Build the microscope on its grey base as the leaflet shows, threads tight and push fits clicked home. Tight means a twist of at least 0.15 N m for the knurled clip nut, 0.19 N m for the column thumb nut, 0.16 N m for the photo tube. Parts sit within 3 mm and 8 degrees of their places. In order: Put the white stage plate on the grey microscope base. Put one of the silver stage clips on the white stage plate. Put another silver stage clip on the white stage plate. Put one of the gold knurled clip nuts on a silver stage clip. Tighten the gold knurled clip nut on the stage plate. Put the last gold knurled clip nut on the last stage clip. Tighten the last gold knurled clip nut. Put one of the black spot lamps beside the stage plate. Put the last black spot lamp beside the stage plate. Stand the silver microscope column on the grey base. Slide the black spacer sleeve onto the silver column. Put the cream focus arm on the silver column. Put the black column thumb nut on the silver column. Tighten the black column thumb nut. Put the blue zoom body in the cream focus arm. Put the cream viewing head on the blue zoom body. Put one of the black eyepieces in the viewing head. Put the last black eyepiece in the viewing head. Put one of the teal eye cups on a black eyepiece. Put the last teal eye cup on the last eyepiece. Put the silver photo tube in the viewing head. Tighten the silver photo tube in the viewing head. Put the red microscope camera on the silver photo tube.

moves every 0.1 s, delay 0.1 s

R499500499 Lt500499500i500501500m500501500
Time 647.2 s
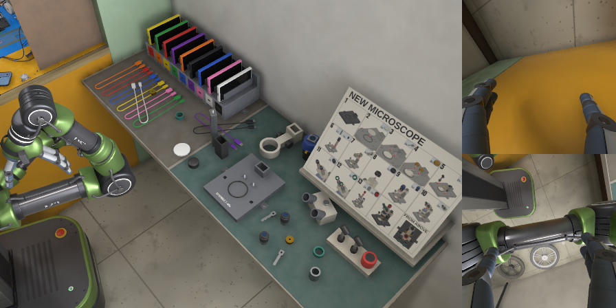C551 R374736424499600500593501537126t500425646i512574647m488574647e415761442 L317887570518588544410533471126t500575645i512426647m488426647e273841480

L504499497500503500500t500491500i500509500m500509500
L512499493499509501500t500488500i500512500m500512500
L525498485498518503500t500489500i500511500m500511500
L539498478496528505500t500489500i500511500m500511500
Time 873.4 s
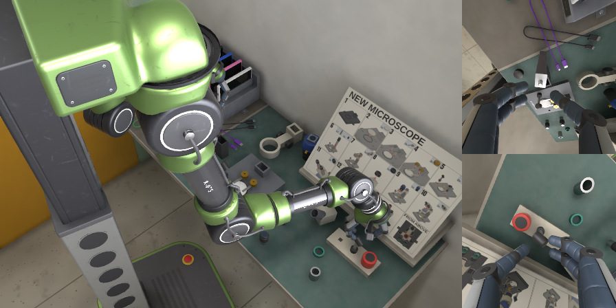C551 R592786407500600500402500519030t500476646i512523647m488523647e496712379 L483767518502597474598504520035t500526646i512475647m488474647e419713456

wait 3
R498506500500499499500t500501500i500499500m500499500
R497514500
R497523500
R498528500501499500500
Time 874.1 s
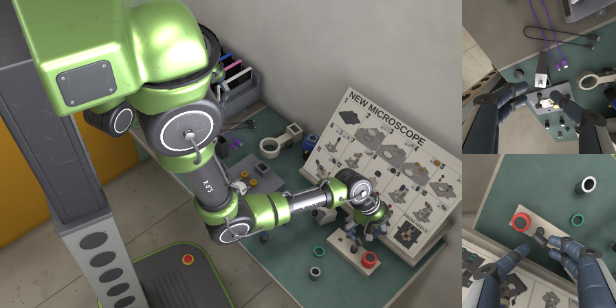C551 R591788407500600500402500518028t500477646i512522647m488523647e496712379 L483767518502597474598504520035t500526646i512475647m488474647e419713456

R499531500
R499532500
R499530500
R499526500
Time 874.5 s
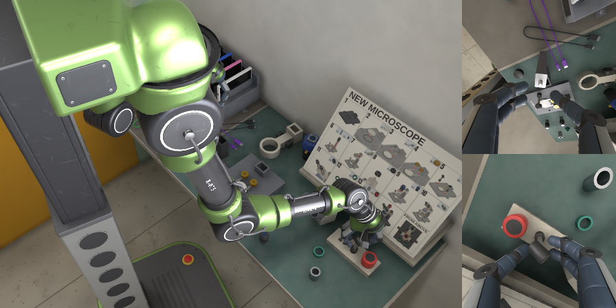C551 R591800408500600500401500517028t500477645i512522647m488522647e500711380 L483767518502597474598504520035t500526646i512475647m488474647e419713456

R499520499
R499513499
hold
hold
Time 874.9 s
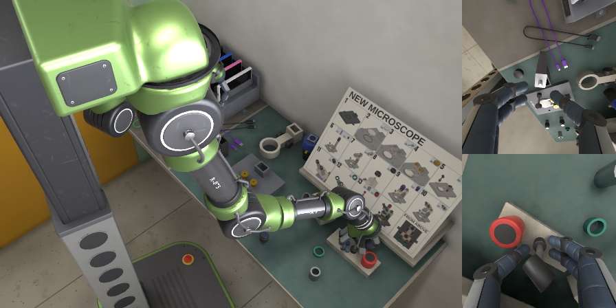C551 R591806408500600500401500517028t500477645i512522647m488522647e502710381 L483767518502597474598504520035t500526646i512475647m488474647e419713456

R499500500
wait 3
Rt500505500i500495500m500494500
hold
Rt500505500i500494500m500494500
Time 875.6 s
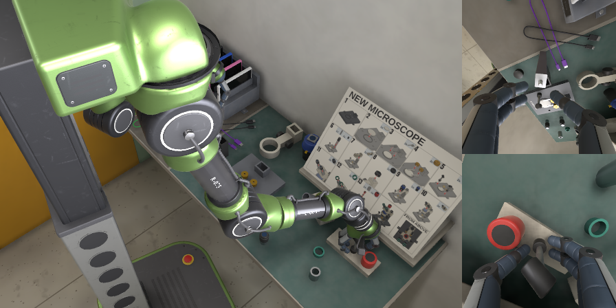C551 R591807408500600500401500517026t500478646i512521647m488521647e503710381 L483767518501597474598504520035t500526646i512475647m488474647e419713456

Rt500505500i500494500m500494500
Rt500503499i500497499m500497499
Rt500509496i500493497m500493497
Rt500516493i500488495m500489495
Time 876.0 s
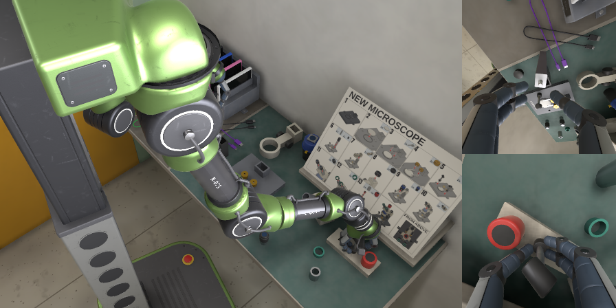C551 R591807408500600500401500517015t500483646i512516647m488514647e503710381 L483767518502597474598504520035t500526646i512475647m488474647e419713456

Ri500487495
Rt500510496i500490496m500492497
Ri500489496
hold
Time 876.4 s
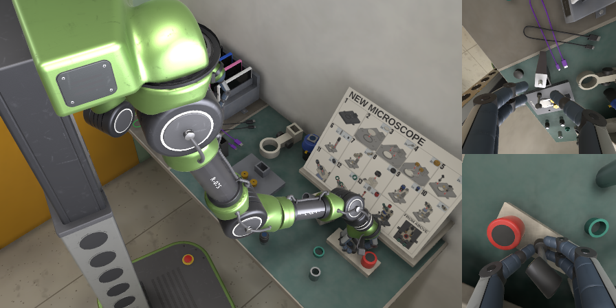C551 R591807408500600500401500517011t500486644i512516646m488513646e503710381 L483767518501597474598504520035t500526646i512475647m488474647e419713456

hold
R499496499
R499492500
R497483500502504500500
R494476502505511502500
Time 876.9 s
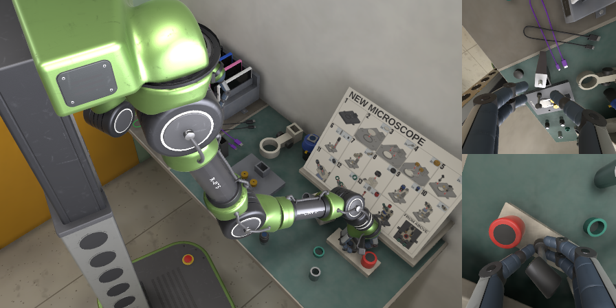C551 R591805408500600501402500517011t500486644i512516646m488513646e502710381 L483767518501597474598504520035t500526646i512475647m488474647e419713456

R484470505512524504500
R473469509518536506500
R462473513521545507500t500512495i500488495m500491497
R454478516522549507500t500514494i500486494m500490496
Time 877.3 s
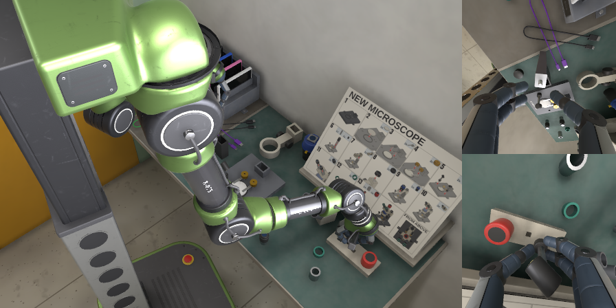C551 R585796410498599516411491545011t500486644i512515646m488513646e496712378 L483767518501597474598504520035t500526646i512475647m488474647e419713456

R450485518520551508500t500515493i500485493m500489495
R447489520519552509500i500485494
R446493523517552510500m500489496
R445495524515553510500
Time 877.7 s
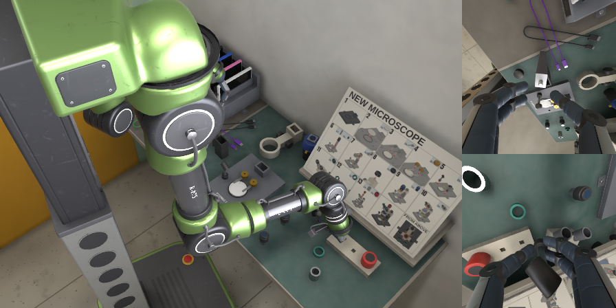C551 R568790417506592538453469583010t500486644i512515646m488512645e483714373 L483767518501597474598504520035t500526646i512475647m488474647e419713456

R445497526512553511500
R446498527510554512500
R447499529508554514500
R447501531505553515500
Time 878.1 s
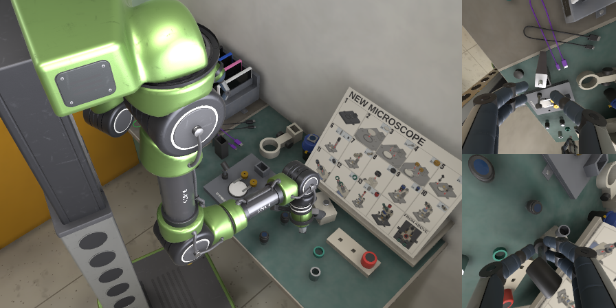C551 R550789426522588542515454588010t500486644i512515646m488512646e474714368 L483767518501597474598504520035t500526646i512475647m488474647e419713456

R448503532503553517500
R450505533500553518500
R453508533498552520500
R455511533496551522500
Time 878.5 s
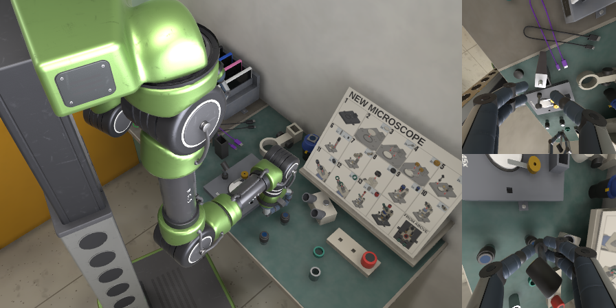C551 R533790437528592528571460558010t500486644i512515646m488512646e474714367 L483767518501597474598504520035t500526646i512475647m488474647e419713456

R459517532494550523500
R464521529493549524500
R472522523493543522500
R481520517494535518500
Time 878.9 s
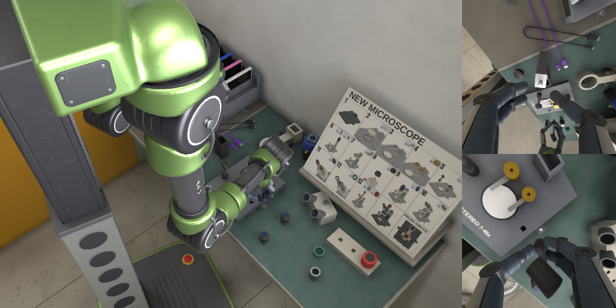C551 R518797447511599505599489503010t500486644i512515646m488512646e482714377 L483767518501597474598504520035t500526646i512475647m488474647e419713456

R489515510496524513500
R494510505498515508500
hold
Rt500509497i500489496m500493498
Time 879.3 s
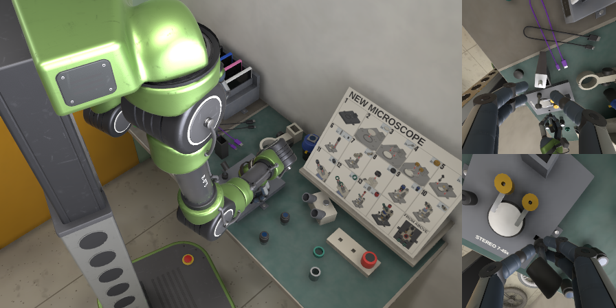C551 R515801450500600500598500481010t500486644i512515646m488512646e485713381 L483767518502597474598504520035t500526646i512475647m488474647e419713456

hold
hold
Rm500493497
hold
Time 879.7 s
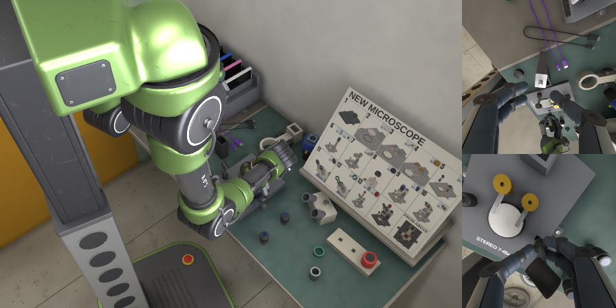C551 R515802450500600500598500480011t500486644i512515646m488512646e485713382 L483767518502597474598504520035t500526646i512475647m488474647e419713456

hold
R499500500499498499500
R497502502498495496500
R496503502498494495500
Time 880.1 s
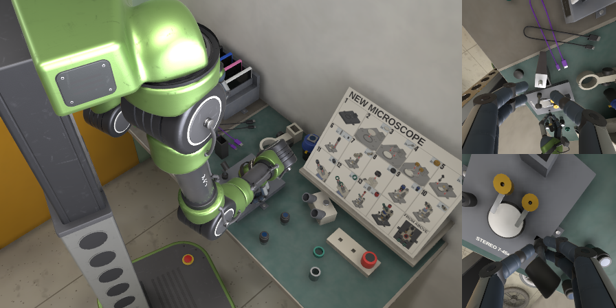C551 R515802450500600499598500481011t500486644i512515646m488512646e486713382 L483767518502597474598504520035t500526646i512475647m488474647e419713456

R497504501
R498503500499498498500
R500503500
R500502499
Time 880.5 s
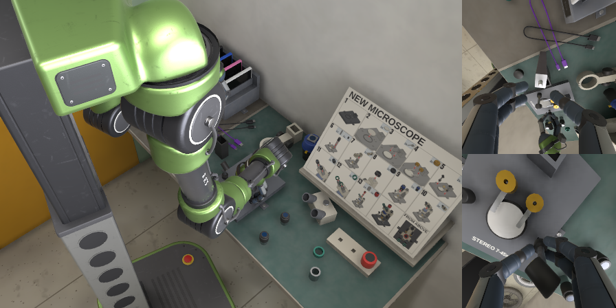C551 R514803450505600498599495486011t500486644i512515646m488512646e485713383 L483767518502597474598504520035t500526646i512475647m488474647e419713456

R500502499
R499503499
R499505500
R499506499t500511496i500488495
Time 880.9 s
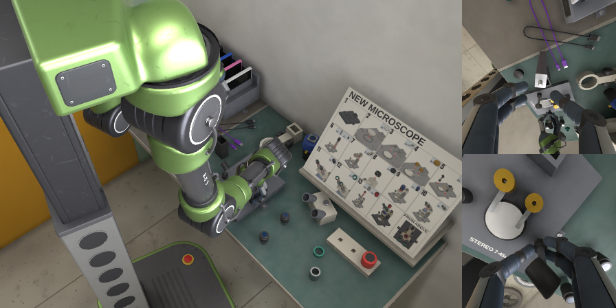C551 R515804450505600497599495486011t500486644i512515646m488512646e486713383 L483767518502597474598504520035t500526646i512475647m488474647e419713456

R500499499t500513495i500486495m500491497
hold
hold
Ri500486494
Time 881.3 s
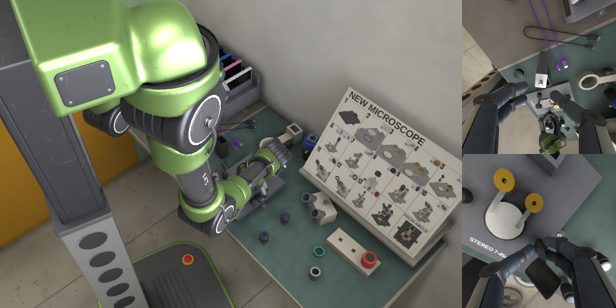C551 R515804450505600497599495486011t500486644i512515646m488512646e486713383 L483767518502597474598504520035t500526646i512475647m488474647e419713456

hold
hold
R498496499t500510497i500489496m500494498
R498493499500499500500
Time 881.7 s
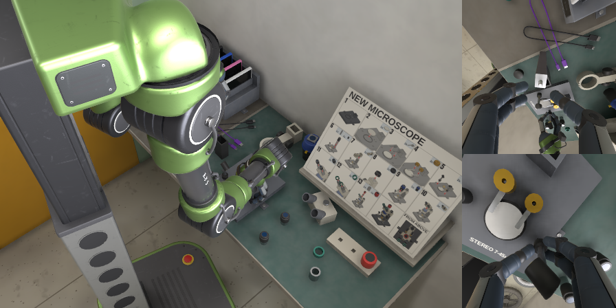C551 R515804450505600497599495486011t500486644i512515646m488512646e486713383 L483767518502597474598504520035t500526646i512475647m488474647e419713456

R498492499t500510496
R499494499
hold
hold
